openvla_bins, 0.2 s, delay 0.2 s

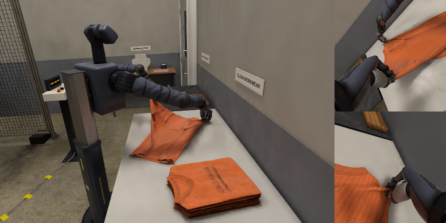R 286 67 1626, 0 93 38, 66 -29 70, 1, tips 15 33 124, 22 47 125, 8 49 126, -12 47 122, -28 49 109. L -121 -117 1600, -9 92 38, -99 -13 10, 0, tips 14 -39 125, 22 -50 125, 5 -51 126, -13 -47 121, -28 -49 110. Base. Camera 1499, -5 -93 -36

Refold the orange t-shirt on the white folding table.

128 128 128 128 128 128 67 127 107 133 129 147 131 128 144 130 128 140 128 129 141 128 128 128 128 128 128 128 0 128 128 128 128 128 128 128 128 128 128 128 128 128 128 128 128 128 128
